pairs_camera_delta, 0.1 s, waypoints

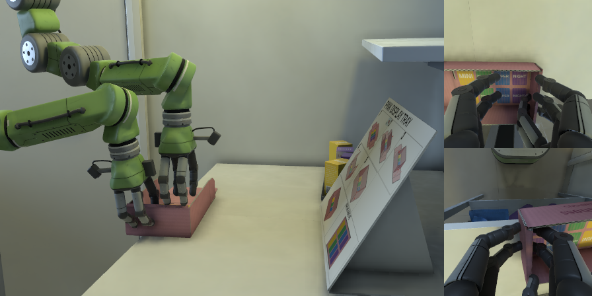R -166 156 1064, 17 94 30, 21 -33 92, 2, tips 18 0 142, 18 18 144, -18 21 144, -18 2 142. L -89 99 1091, 3 98 18, -18 18 -97, 58, tips 18 36 146, 18 -38 147, -18 -38 147, -18 35 146. Base. Camera 405, -2 -98 -21

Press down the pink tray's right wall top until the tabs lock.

R: position x=-1 y=+2 z=+0 rotation rx=+0.9 ry=+0.0 rz=+0.0 grip=-2 thumb thumb_x=+0 thumb_y=+21 thumb_z=-15 index index_x=+0 index_y=-34 index_z=-20 middle middle_x=+0 middle_y=-38 middle_z=-20 ring ring_x=+0 ring_y=+31 ring_z=-27 | L: position x=+0 y=+13 z=+6 rotation rx=+1.6 ry=-0.4 rz=+0.6 grip=+4 thumb thumb_x=+1 thumb_y=+4 thumb_z=+2 index index_x=+0 index_y=+0 index_z=+0 middle middle_x=+0 middle_y=+0 middle_z=+0 ring ring_x=+0 ring_y=+4 ring_z=+1 | base forward=+0 left=+0 turn_left=+0.0
